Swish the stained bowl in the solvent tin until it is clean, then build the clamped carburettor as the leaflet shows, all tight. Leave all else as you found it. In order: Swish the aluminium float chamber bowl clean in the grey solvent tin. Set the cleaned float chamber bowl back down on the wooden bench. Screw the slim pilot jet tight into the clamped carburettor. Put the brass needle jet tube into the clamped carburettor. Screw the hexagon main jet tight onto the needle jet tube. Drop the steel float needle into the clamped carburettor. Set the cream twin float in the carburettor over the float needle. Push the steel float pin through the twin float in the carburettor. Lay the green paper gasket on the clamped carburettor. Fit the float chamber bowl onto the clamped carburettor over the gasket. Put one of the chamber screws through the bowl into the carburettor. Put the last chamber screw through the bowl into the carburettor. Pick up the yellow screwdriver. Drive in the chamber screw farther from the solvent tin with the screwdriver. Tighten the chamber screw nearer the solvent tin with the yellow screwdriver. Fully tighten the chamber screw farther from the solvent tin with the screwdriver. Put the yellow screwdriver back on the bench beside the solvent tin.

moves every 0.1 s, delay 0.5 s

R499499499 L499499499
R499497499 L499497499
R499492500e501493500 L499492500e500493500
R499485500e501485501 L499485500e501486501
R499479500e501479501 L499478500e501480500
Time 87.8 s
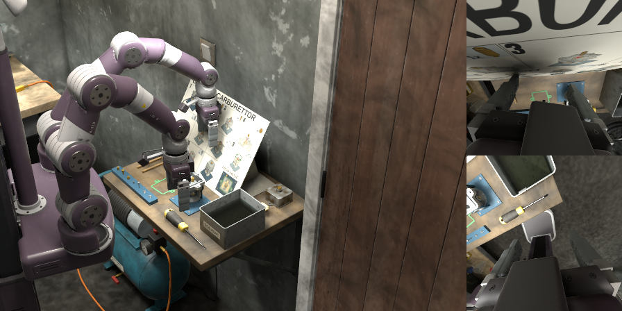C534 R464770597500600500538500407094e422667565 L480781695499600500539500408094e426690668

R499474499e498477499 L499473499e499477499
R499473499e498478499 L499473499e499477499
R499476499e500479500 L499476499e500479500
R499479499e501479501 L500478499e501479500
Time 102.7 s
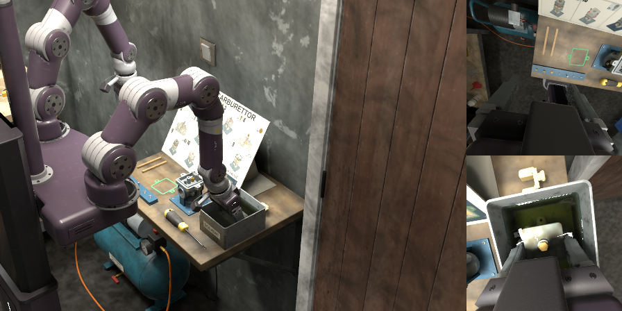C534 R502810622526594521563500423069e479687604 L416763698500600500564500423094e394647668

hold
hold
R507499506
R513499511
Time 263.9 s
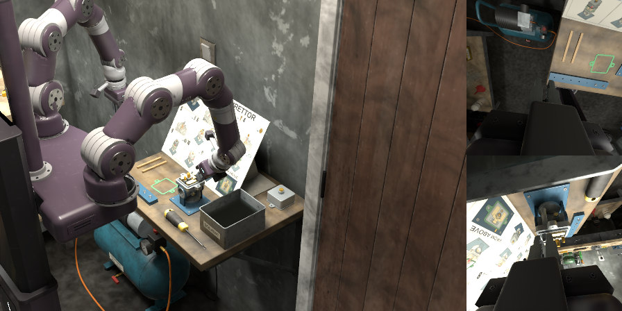C534 R477791651460578549423500437011e483682606 L404775713500600500564500423012e388660678

R501501497484500486500
R501500497487500488500
R501499498492500493500
hold
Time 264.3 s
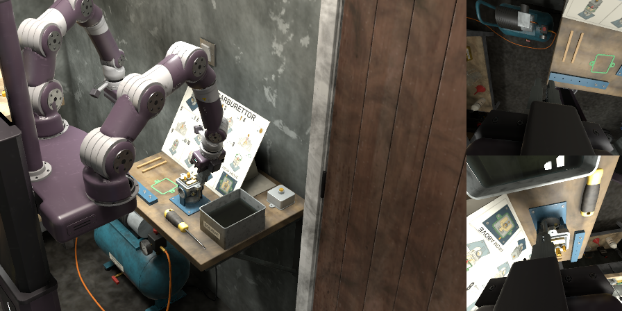C534 R478792650481596521423499436003e472674614 L404776713500600500564500423012e388660678

hold
hold
hold
hold
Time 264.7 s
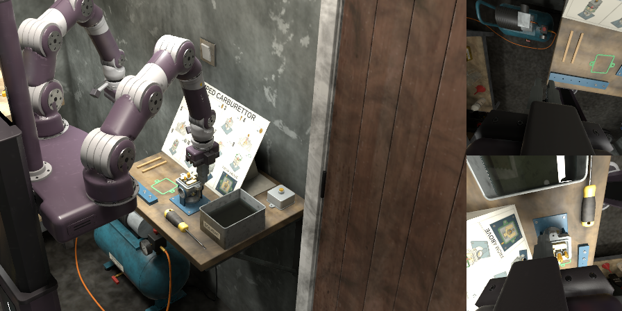C534 R478792649499600501423500436000e464672621 L404776713500600500564500423012e388660678

R499499501
R498499502
R498499502
R498499501
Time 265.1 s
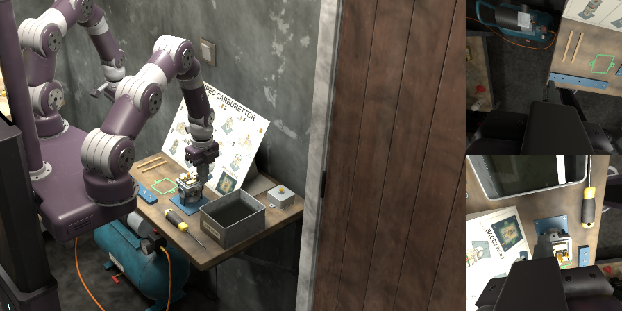C534 R479792649500600500423500436000e463672622 L404775713500600500564500423012e388660678

R498499501
R498499501
hold
R499499500
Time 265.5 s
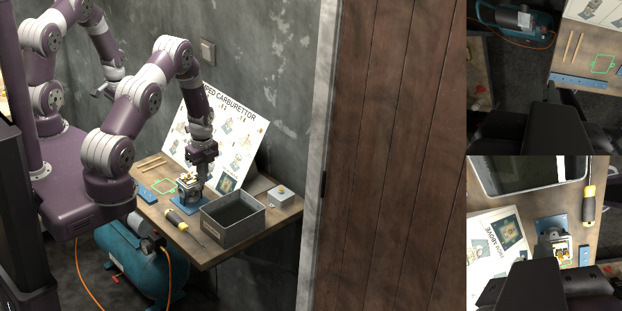C534 R478792650500600500423500437000e463672622 L404776713500600500564500423012e388660678

hold
R499499500
R498499500
hold
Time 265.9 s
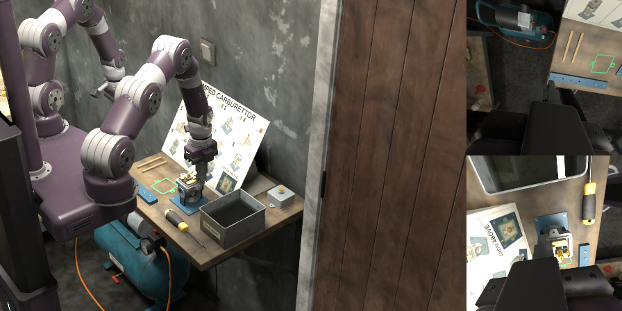C534 R477792651500600500423500436000e462673623 L404776713500600500564500423012e388660678

hold
R498498500 L500500498500500500522
R500489498 L507505493500499500500
R502478494 L515511487500499500540
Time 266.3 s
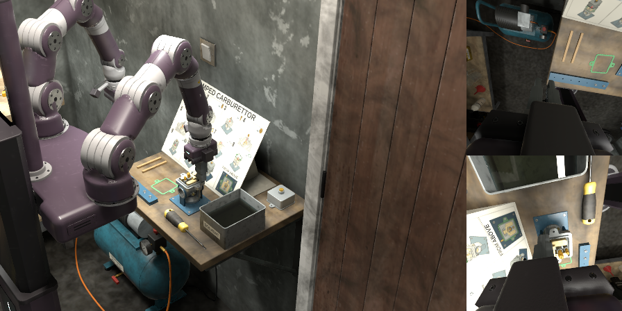C534 R477792651500600499423500436000e462673623 L404775713500600500564500423012e388660678

R507476483 L523517481500498500537
R512481470 L530522476500498500522
R518488458 L534524473500498500500
R521494450 L536525472500498499500
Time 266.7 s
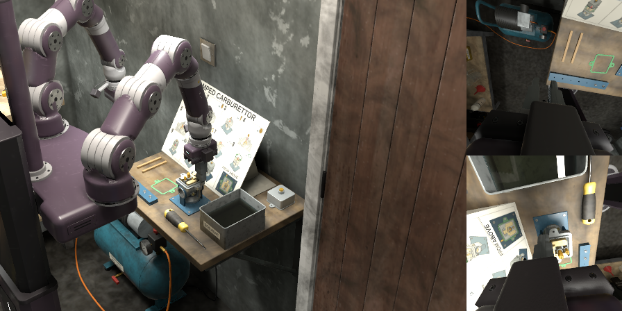C534 R477792651500600499423500437000e462673623 L405776713500600500564500423033e389660678

R521495447 L535525472500497499500
R520493446 L534526472500497499500
R521491446 L535526472500498499500
R521490446 L535526472500498499500
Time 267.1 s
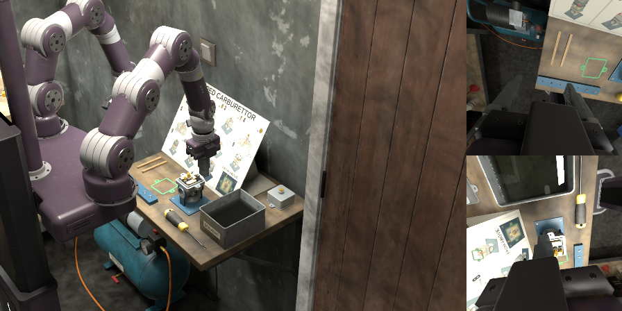C534 R481783643500600500423500436000e463664617 L415784705499600500566500425083e396664677

R520490448 L534524474500497499500
R519490450 L532523475
R516492459 L525518480500498499500
R511493469 L518514485
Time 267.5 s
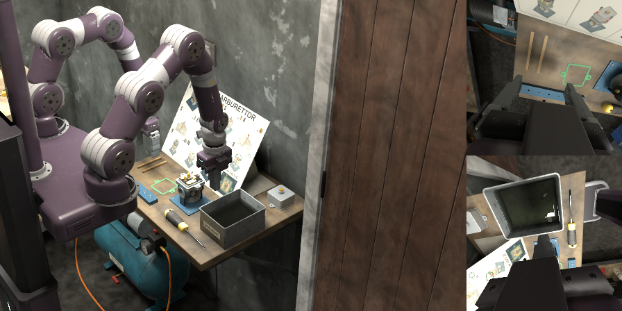C534 R490781622500600501423500436000e471659605 L430795694499600500569501427083e408673674

R505496483499500499500 L510507492
hold
L499499500499500499500
hold
